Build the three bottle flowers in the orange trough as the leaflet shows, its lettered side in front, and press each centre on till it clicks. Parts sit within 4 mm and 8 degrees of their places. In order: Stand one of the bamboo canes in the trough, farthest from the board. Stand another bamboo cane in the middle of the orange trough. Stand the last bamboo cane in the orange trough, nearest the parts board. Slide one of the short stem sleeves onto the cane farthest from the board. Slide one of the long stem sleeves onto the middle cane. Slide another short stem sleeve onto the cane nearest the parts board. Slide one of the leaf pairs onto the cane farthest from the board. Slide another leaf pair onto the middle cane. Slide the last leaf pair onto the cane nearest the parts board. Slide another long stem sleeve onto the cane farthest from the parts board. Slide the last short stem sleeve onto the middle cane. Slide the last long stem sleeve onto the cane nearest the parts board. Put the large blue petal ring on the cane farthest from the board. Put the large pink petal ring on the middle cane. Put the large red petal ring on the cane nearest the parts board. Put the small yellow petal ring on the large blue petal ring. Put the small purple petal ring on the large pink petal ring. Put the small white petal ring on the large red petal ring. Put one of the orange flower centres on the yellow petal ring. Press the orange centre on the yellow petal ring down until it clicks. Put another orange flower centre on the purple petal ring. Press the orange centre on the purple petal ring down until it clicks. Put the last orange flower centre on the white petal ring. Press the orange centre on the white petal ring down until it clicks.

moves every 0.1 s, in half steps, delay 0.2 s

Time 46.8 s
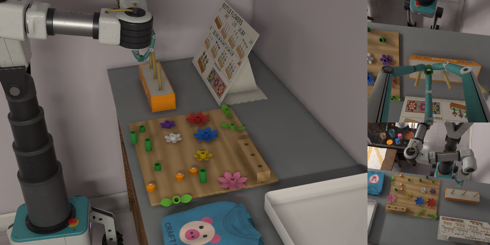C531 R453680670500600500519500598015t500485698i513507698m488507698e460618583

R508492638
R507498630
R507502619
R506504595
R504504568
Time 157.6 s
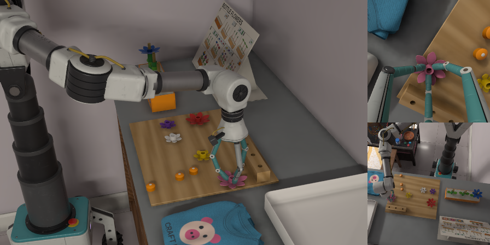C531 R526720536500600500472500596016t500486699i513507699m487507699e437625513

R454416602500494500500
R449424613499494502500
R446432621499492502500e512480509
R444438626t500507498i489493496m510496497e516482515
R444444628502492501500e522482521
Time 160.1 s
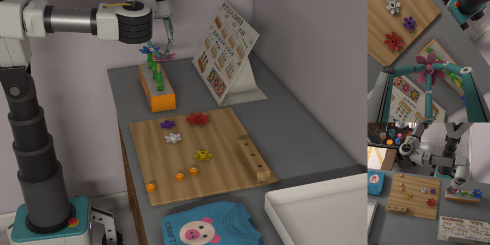C531 R472676664500600500449500586016t500486699i513508699m487508699e461613576

R458510591503494499500e488500581
R470514566
R484510537
hold
R496500505
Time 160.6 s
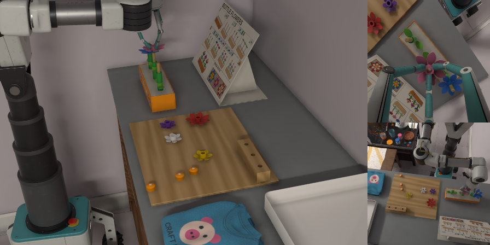C531 R463678685500600500446500584016t500486699i513508699m487508699e459613593

R495498502500500500500
hold
hold
R499508502497500501500
R500516500497500503500
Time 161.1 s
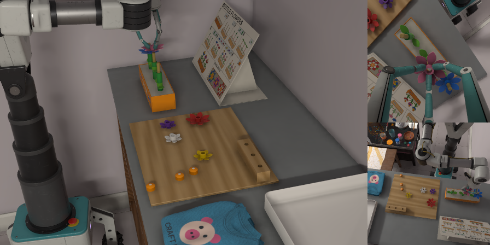C531 R463678685500600500446500584016t500486699i513508699m487508699e459613594

R498522499
R497524501
R497530501
R497536501
R497542501
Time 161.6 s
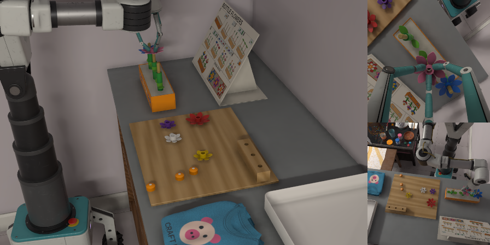C531 R463682685498600499445500584016t500486699i513508699m487508699e458616594

R497542501t500506498i487494495m509496497
R497534501
R497520501
R497510501
hold
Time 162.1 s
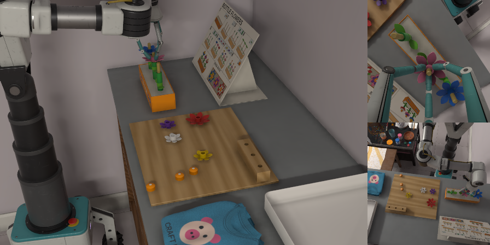C531 R463690685498600499446500584016t500486699i512508699m487508699e458620594

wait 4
R497502501
hold
hold
Rt500503499i494497498m505498499
R497502501t500499500i500500501m501500500
R497500501i501500500m499501500
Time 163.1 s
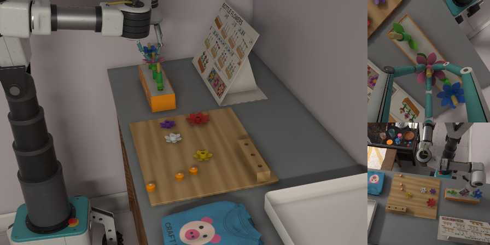C531 R463691685499600499446500584016t500486699i512508699m487508699e458621594

R497498501t500498500i501501500m498501500
R497494501t500498500i502501500m498501500
R497488501t500497500i502502500m497502500
R497474501t500491500i508504500m492505500
R500456500500502500500t500490501i508504500
R509434488500504500500
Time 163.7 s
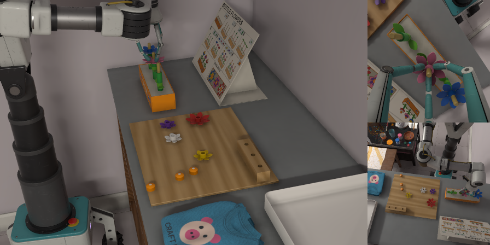C531 R463690685499600499445500584024t500482699i516510699m483510699e458620594

R521420469500508500500i503501500
R542428437498514499500m499500501e515460444
R558448411501518498500e517472419
R573476391501522498500e514486398
R575502385500524500500e508502396
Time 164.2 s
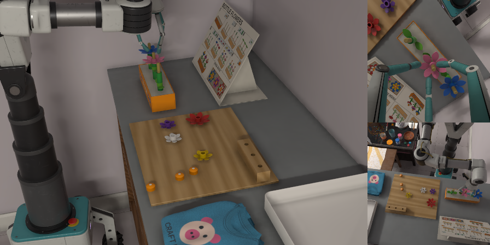C531 R467677679499600499450500587041t500473700i524514699m476513699e460613586

R575524383500526500500
R574542387498526499500
R572558393498524499500
R568570398498522499500
R563580404501520498500
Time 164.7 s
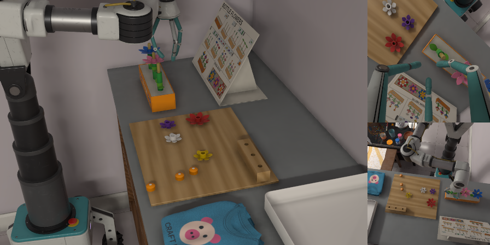C531 R485681652499600500468500595041t500473700i524514699m476513700e460616564

R559590409501520498500
R553602418501518498500e482544446
R548610426499516497500e482544459
R541612439499514497500
R532606450499510497500
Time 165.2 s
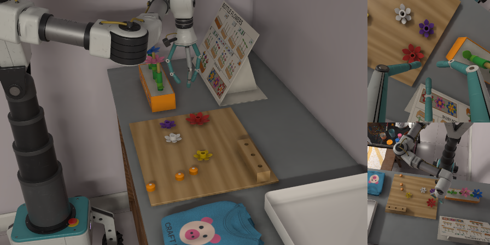C531 R497701633499600500481500598041t500473700i524514699m476513700e457625551

R523588464501508498500
R514566475
R507538488
hold
hold
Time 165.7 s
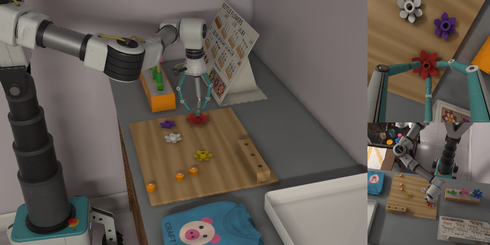C531 R502718626500600500486500599041t500473700i524514699m476513700e454632548

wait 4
R499496502
hold
hold
R497508503t500506500i495497500m506497500
R497520503t500512500i490494500m511494500
R497524501t500511500i490494500m510494500
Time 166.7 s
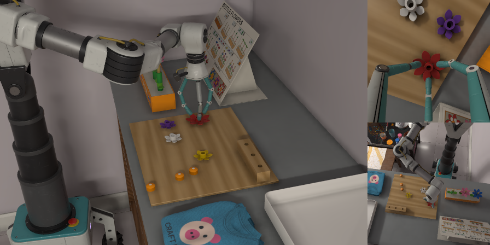C531 R503719625500600500487500599041t500473700i524514699m477513700e454633548

R497516501t500504499i495497499m505497498
Rt500508497i490494497m511494496
R497502501t500512496i486492494m515492494
Ri487493495
R497498501t500510497
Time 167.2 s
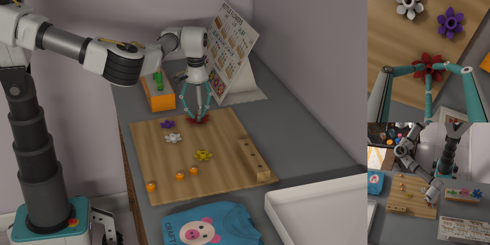C531 R503723626500600500487500599016t500486698i513507699m487507699e453635549

R497484501m514491495
R496464505
R489432511
R479406520e514454497
R468386533
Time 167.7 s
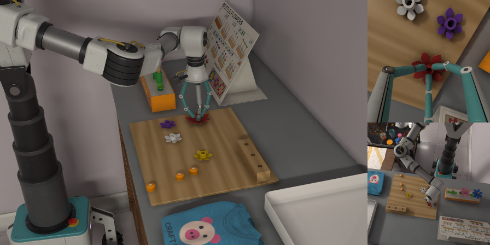C531 R502720626500600500487500599016t500487698i513507699m487507699e454633548

R457378543
R447380552
R438384560
R431392567i487494495
R426400574
